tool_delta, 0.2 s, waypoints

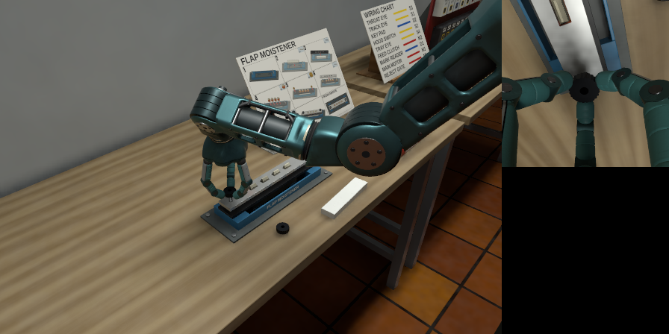R -72 500 643, 0 100 0, -9 0 -100, 24, tips 0 -22 150, 17 10 152, -17 10 152. Base. Camera 590, -3 56 83, 100 5 0

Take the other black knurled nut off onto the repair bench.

R497517490500500500485t500505498i486493493m513493493 B500500500
